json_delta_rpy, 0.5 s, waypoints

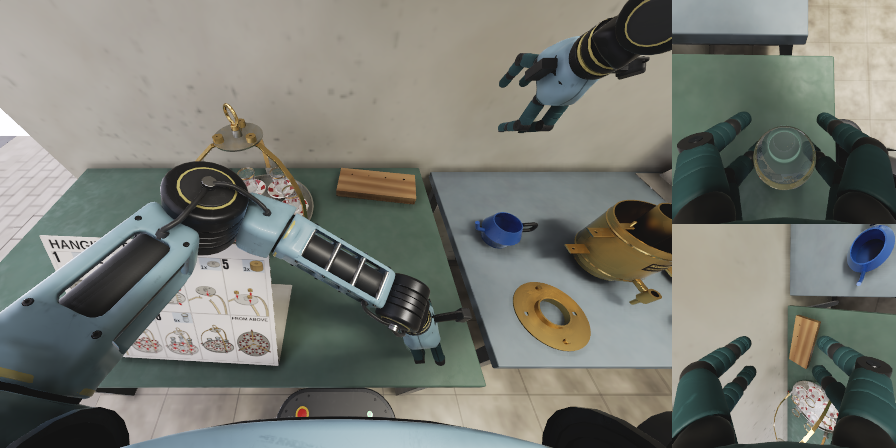R 580 -330 411, 64 0 -77, -77 0 -64, 68, tips 19 -42 131, 19 42 131, -19 40 131, -19 -40 131. L 267 -196 66, 0 -42 -91, -100 0 0, 68, tips 18 42 131, 19 -42 131, -19 -26 132, -19 28 132. Base. Head 0 52. Camera 128 -2 637, 61 0 -79, 0 -100 0

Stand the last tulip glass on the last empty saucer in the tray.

{"right": {"position": {"x": 0.0, "y": 0.1, "z": 0.0}, "thumb": {"thumb_x": 0.0, "thumb_y": -0.1, "thumb_z": 0.0}, "middle": {"middle_x": 0.0, "middle_y": 0.1, "middle_z": -0.1}, "ring": {"ring_x": 0.0, "ring_y": 0.0, "ring_z": -0.1}}, "left": {"position": {"x": -0.1, "y": -0.3, "z": 10.4}, "grip": 0.60, "thumb": {"thumb_x": 0.0, "thumb_y": 0.1, "thumb_z": 0.0}, "index": {"index_x": 0.0, "index_y": 0.2, "index_z": 0.3}, "middle": {"middle_x": 0.0, "middle_y": 12.3, "middle_z": -2.0}, "ring": {"ring_x": 0.0, "ring_y": -11.4, "ring_z": -1.2}}, "base": {"forward": 0.0, "left": -0.1, "turn_left": 0.0}}
